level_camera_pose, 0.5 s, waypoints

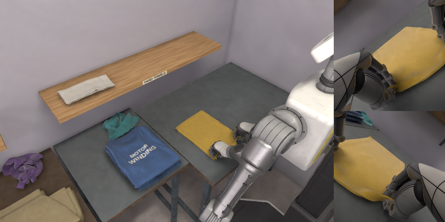R 412 1123 999, -14 98 13, -70 -20 68, 1, tips 18 46 131, 24 64 135, 7 64 134, -11 61 132. L 278 1124 877, -11 98 16, 58 20 -79, 0, tips 18 -47 130, 24 -64 134, 7 -62 133, -11 -62 131. Base. Camera 1139, 0 67 74, 100 0 0
R603781500486598513430480568001t500500500i500500500m500500500r500500500 L570781469489598516558520421000t500500500i500500500m500500500r500500500 B500500500

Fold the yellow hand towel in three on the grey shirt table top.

R602781501481597518431474567000t500511495i499490496m499495498r500499500 L569781470485597521557526422000t500489496i499510497m500503499r500501500
